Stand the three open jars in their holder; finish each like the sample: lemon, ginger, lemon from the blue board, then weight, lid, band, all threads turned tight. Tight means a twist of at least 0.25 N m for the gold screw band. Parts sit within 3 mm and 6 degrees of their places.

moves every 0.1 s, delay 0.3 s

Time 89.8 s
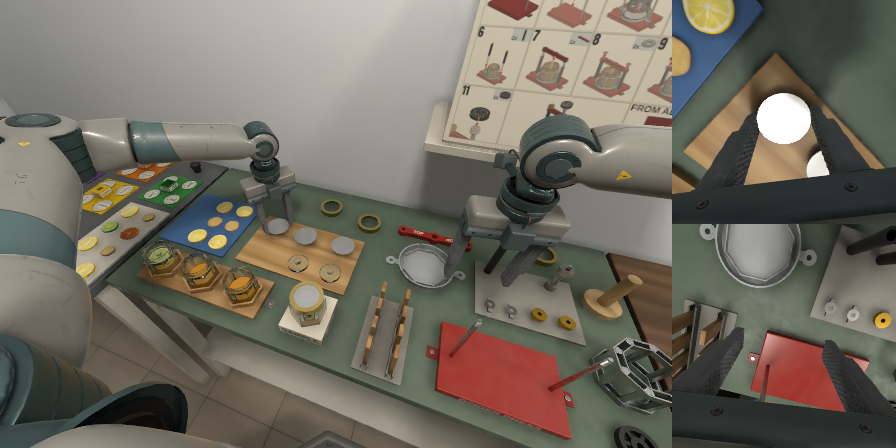C545 R567611323500600500598500480093e639535280 L458642388500600500584500554061e387555343 E520545

L450475473500481500500
L445476471500480500500
L442478470499479500500
L442480469499479500500
L442482469499479501500
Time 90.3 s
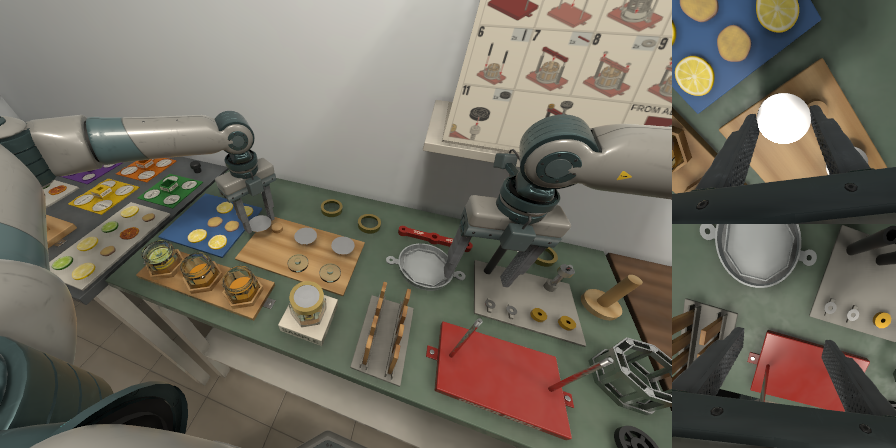C545 R567611323500600500598500480093e639535279 L445633381500600501572499570061e377552336 E520545

L441483469500479501500
L441485468500479501500
L440487468500479500500
L441490468499479500500
L442493469499479500500e474508446
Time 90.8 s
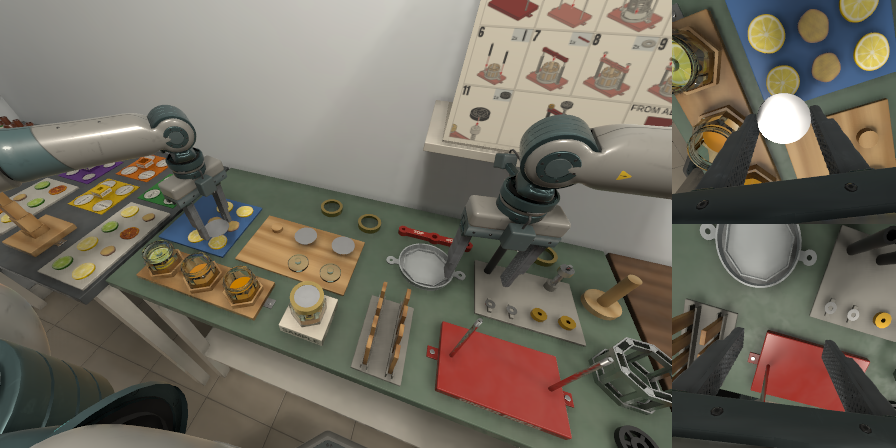C545 R567611323500600500598500480093e639535280 L421626370500600501548499588061e358551316 E520545

L448498472499479501500e480510452
L456503477500480501500e485510459
L470509484500485501500e492506473
L483513490500490500500e496504485
L494511495
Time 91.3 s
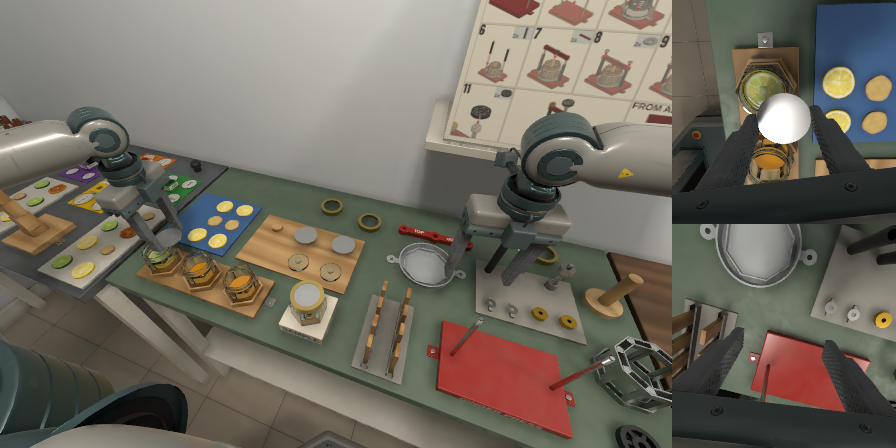C545 R567609324500600500598500480093e639534280 L398622358500600500520500598061e346553293 E520545

hold
hold
L500499499
hold
hold
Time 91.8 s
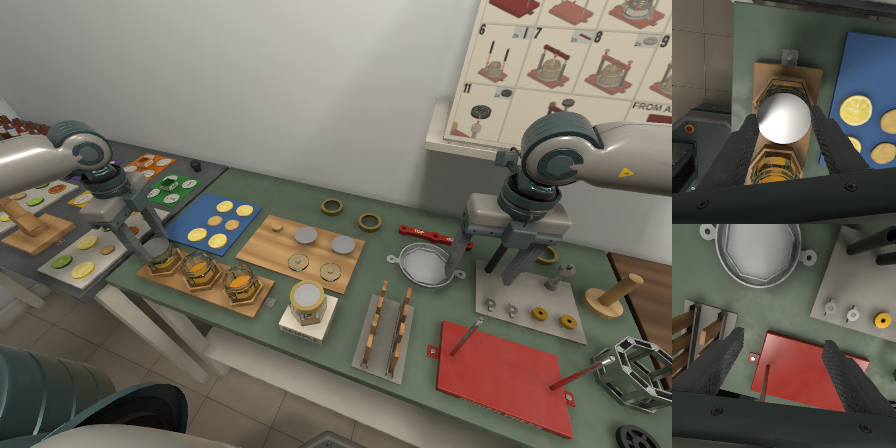C545 R567610324500600500598500480093e639534280 L392626355500600500508500600061e343555285 E520545

L501499499
L501500500
hold
L500500499500500501513
hold
hold
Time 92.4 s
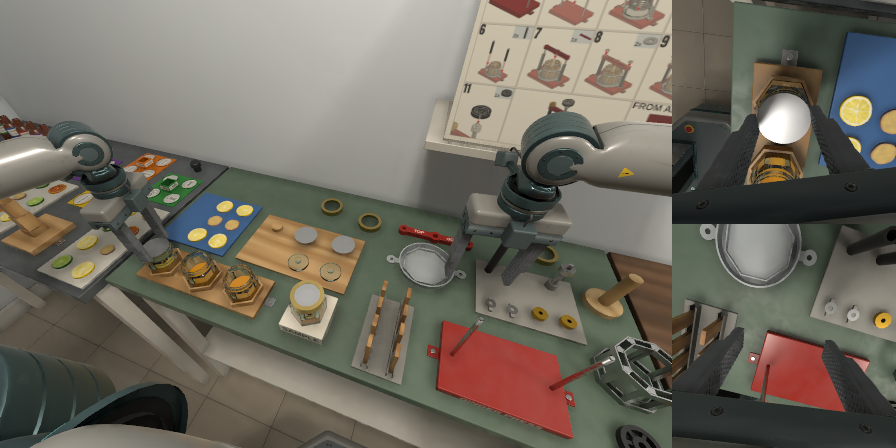C545 R567610324500600500598500480093e639534280 L391626355500600500508500600061e343555285 E520545

hold
L502497499
L508491501
L516484504
L532480508
L546480512500500500504
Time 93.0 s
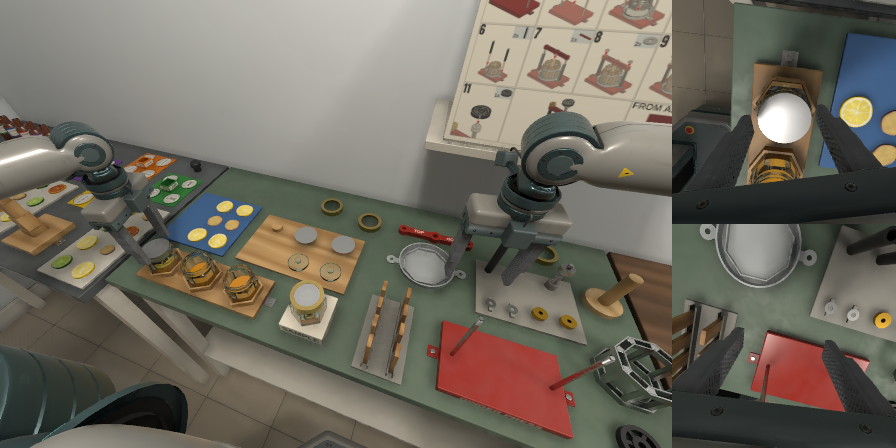C545 R567610324500600500598500480093e639534280 L391627355499600500508500600074e343555285 E520545

L558484516
L564489518
L567494518
L568497518e536490559
L569500518e540488558
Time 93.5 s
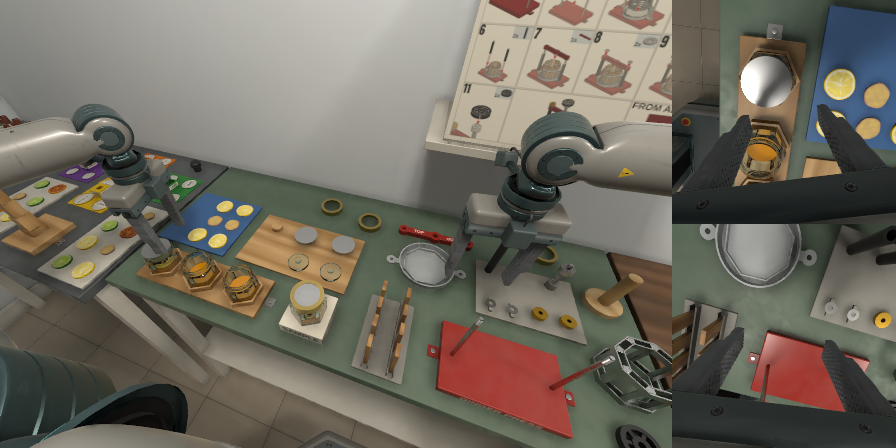C545 R567610324500600500598500480093e639534280 L404620359499600500508500600078e347553296 E520545

L568502518
L568503519
L568503519
L568505518
L568506518
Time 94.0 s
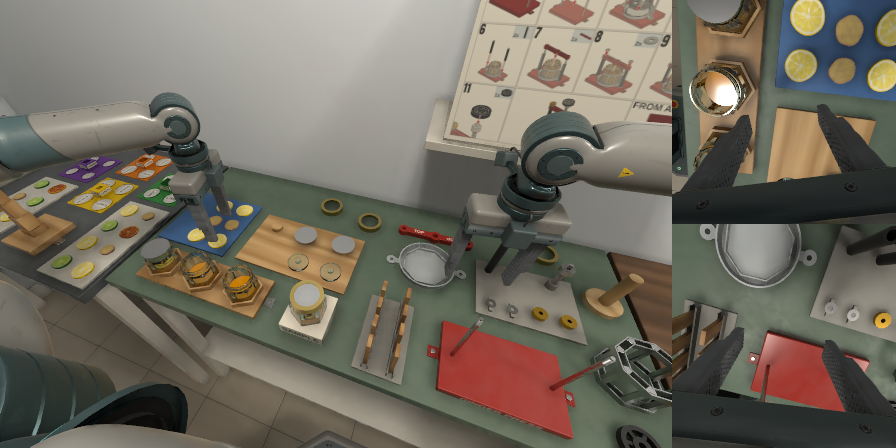C545 R567609324500600500598500480093e639534280 L432619367499600500508500600078e361548320 E520545

L568507518
L568507518
L567508518e562499537
L567509518
L567510518
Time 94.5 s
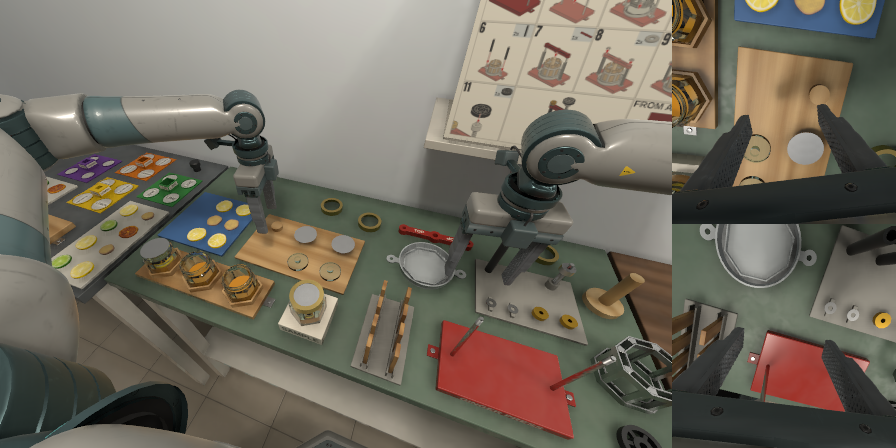C545 R567609323500600500598500480093e639534279 L459622375499600499508501600078e383546340 E520545

L567510518
L567511519
L567511519
L566512518e567509515
L564512517e569509512
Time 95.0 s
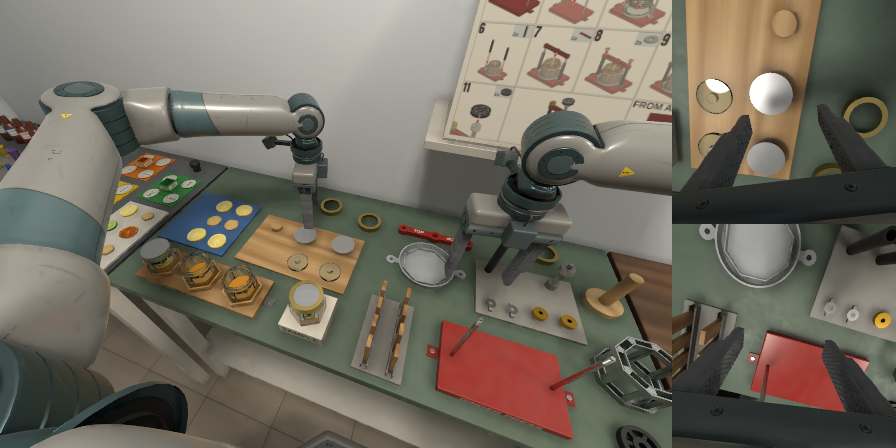C545 R567609323500600500598500480093e639534279 L486626383499600499508501600078e408547353 E520545

L558512516e564509508
L551512514
L539510511
L528507508
L516504505
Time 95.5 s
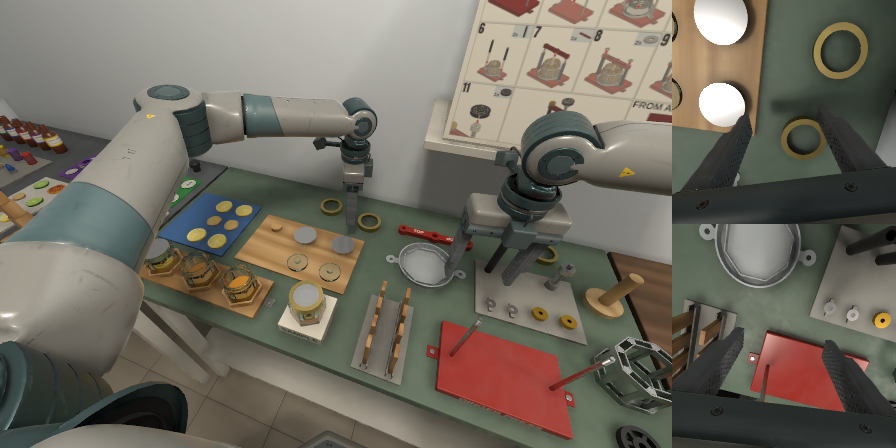C545 R566610323500600500598500480093e639534279 L513631390499600499508501600078e435551360 E520545

hold
L502500500
hold
hold
hold
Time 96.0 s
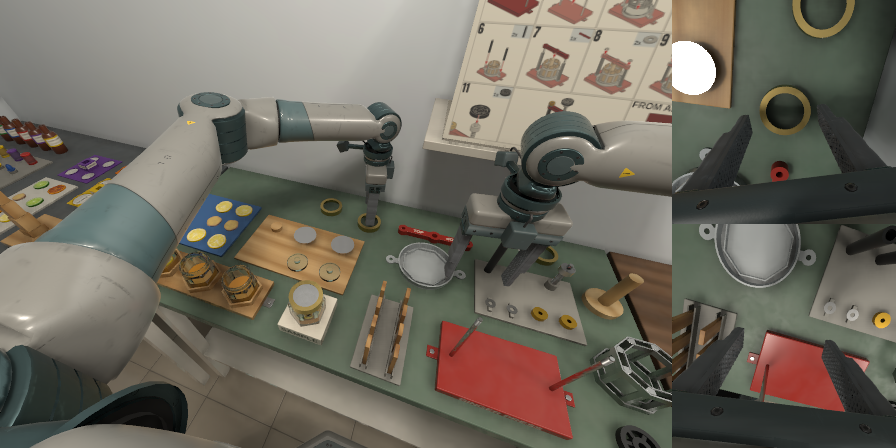C545 R566610323500600500598500480093e638534279 L524635394499600500508500600078e447553360 E520545

hold
L498500499
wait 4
L501503499
L502509499
L502515499
L501519500
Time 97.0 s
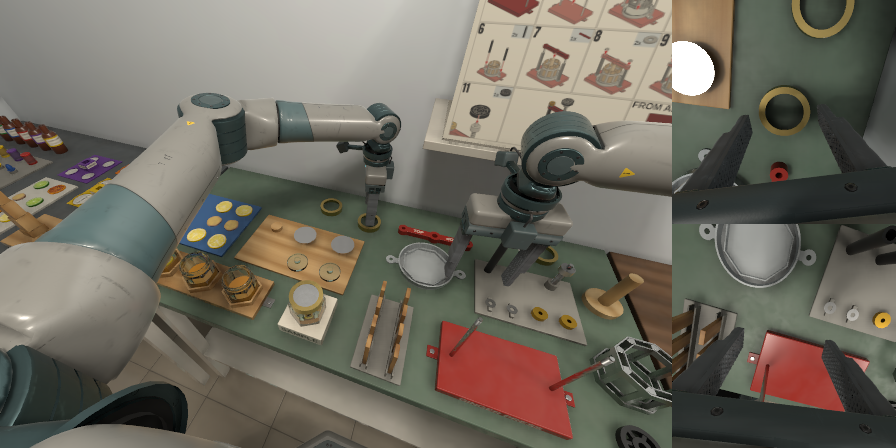C545 R566610323500600500598500480093e639534279 L524635394499600500508500600078e447554360 E520545

L500519500
L499518499
L499513499
L499509499
L500505499
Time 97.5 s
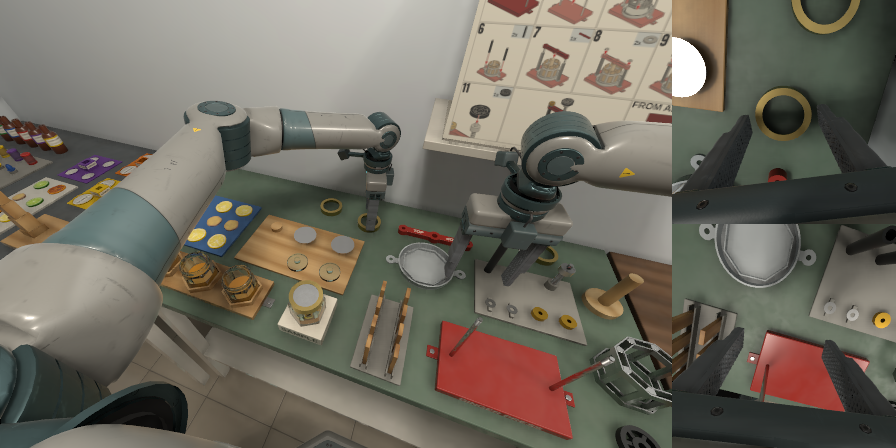C545 R566610323500600500598500480093e638534279 L525641394499600500508500600078e448557360 E520545

L500503499
hold
hold
L499499499500500500482
hold
